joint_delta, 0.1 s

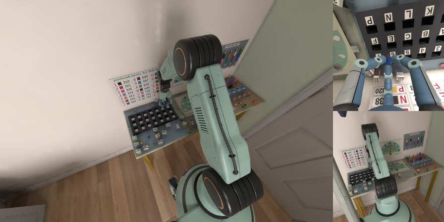R joints 3 39 93 1 41 -56, 531 -30 886, 1 1 -100, 62 78 1, 15, tips 0 -15 146, 13 7 146, -14 7 146. Torso joints 290. Base. Camera 38 179 1532, 54 -25 -81, -42 -91 0

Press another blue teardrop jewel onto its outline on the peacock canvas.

R535490523501491271486t500502499i498498499m502498499 B500500500
